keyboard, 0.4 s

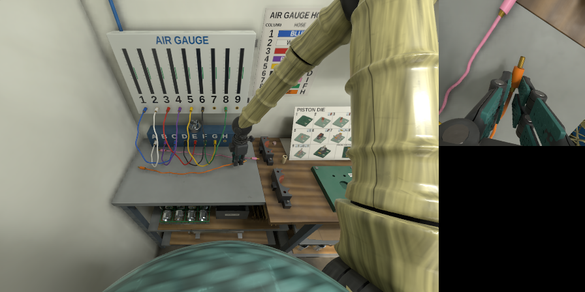R 96 638 540, 0 100 0, 23 0 -97, 13. Base. Camera 1564, 0 70 72, 100 0 0

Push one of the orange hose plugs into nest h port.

> d52 r51 s13 e1 x13
